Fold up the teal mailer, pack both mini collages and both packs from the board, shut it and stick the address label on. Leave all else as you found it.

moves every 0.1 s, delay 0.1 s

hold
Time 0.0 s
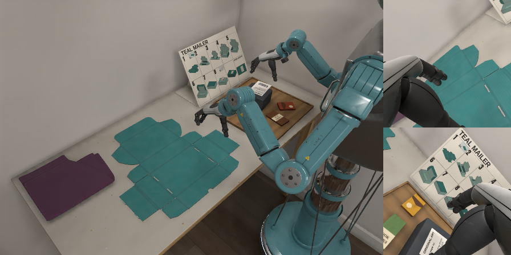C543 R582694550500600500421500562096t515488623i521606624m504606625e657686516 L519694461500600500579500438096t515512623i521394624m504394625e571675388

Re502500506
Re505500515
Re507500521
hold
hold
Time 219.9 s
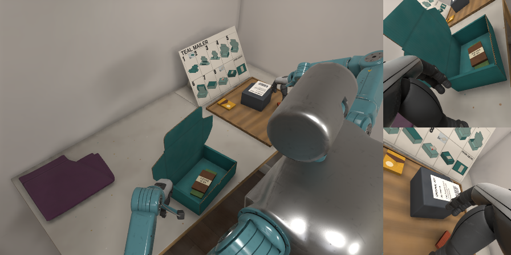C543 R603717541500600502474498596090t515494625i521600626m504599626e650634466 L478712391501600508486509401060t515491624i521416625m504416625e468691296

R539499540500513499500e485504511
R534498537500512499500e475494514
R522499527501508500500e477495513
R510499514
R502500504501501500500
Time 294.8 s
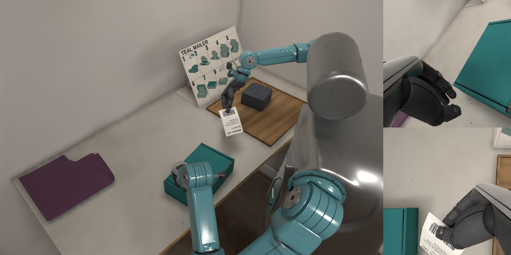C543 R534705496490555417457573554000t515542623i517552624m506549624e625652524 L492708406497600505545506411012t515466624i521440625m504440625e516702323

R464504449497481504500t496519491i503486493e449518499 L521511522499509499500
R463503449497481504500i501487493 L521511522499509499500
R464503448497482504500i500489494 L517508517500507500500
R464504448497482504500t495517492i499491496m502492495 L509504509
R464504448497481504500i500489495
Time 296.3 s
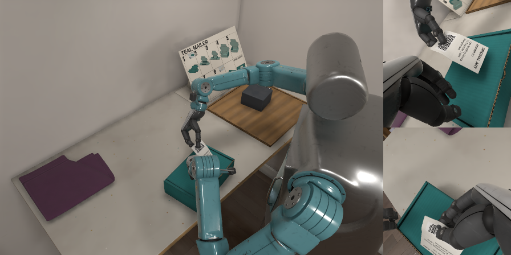C543 R504708451533549419429570513000t513542623i521553624m503550623e575667512 L503713416499600503532504405012t515467624i521440625m504440625e518705332

R504503495508505491500t500517493m502492496
R504504494509506491500
R505504494509506491500
R505503494509506490500
R504503496508504492500
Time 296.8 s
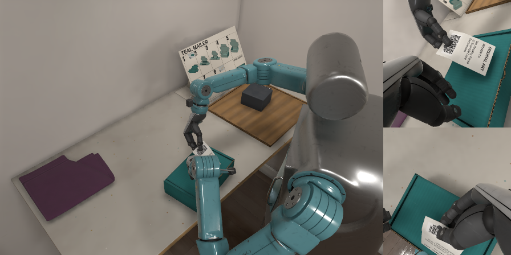C543 R506710448534555424444577531000t514542623i520553624m504550624e570664510 L503713416499600503532504405012t515467624i521440625m504440625e518705332

R501501498504502496500
hold
hold
hold
R498506499498497502500t500517493m501491495 L506502509
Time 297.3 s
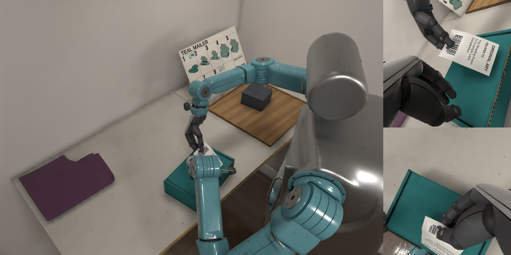C543 R507711448534557425447578535000t513542623i520553624m504550624e569663509 L503713416499600503532504405012t515467624i521440625m504440625e518705332

R496513499496495503500 L512504519
R495516501496496502500 L515506525
R494515504 L515506525
R493515505 L515507523
R493515505 L515508523
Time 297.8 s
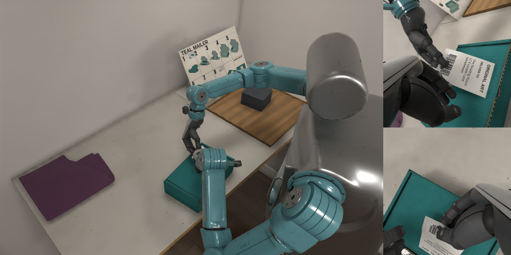C543 R504718449537554424444578528000t514542623i520553624m504550624e568667507 L510716427499600503532503405012t515467624i521440625m504440625e520708342

R495514504 L515509523
R496513503 L515509522e504501516
R497510502 L516511521e499498513
R498507501 L514513520e500499511
R499504501 L509516513
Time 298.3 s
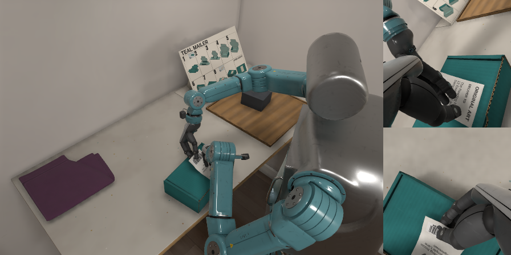C543 R502724450537554424444578528000t514542623i520553624m504550624e567670505 L518722439499600503532503405012t515467624i521440625m504440625e522708350

L504518505
L500518500
Rt501517493 L500515499
L500511499
L500509499
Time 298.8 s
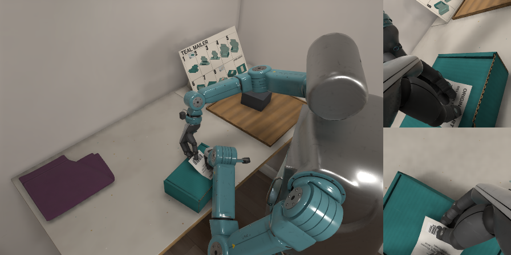C543 R502724450536554424444578529000t514541623i520553624m504550624e567670505 L519729440499600504532504405012t515467624i521440625m504440625e524710348

hold
R499501500
hold
hold
hold
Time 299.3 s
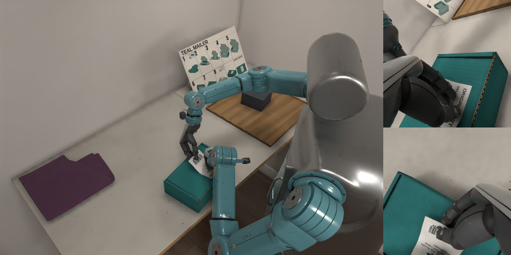C543 R502724450536554424444578529000t514541623i520553624m504550624e567670505 L519729440499600504532504405012t515466624i521440625m504440625e524710349

Rt501509497i500495498m501495497
Rt501500500i500499500m500499500 Lt501501501
Rt500499500i500501500m500501500
Rt500499500i500502500m500502500
Rt500498500i500502500m500503500
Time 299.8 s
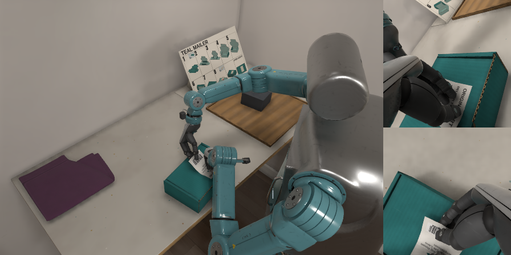C543 R502724450537554424444578529000t514539624i520554624m504551624e567670505 L519729440499600504532504405012t515466624i521440625m504440625e524710349

Rt500498500i500503500m500503500
Rt500493500i500507501m500510501
Ri500508501m500512501
Rt501495501i501507501m500512502
Ri501504500m500509501
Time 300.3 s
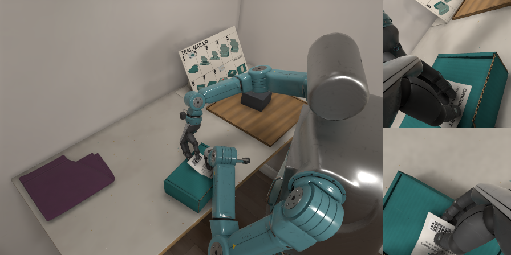C543 R502724450537554424444578529014t514533624i520563625m504560624e567670505 L519729440499600504532504405011t515466624i521440625m504440625e524710349

Rt501498500i501502500m500509502 Lt502502500
R499501501i501500500 Lt502502501
Rt500499500i500498500m500508503
Rm500508503
R498501501 L500509500
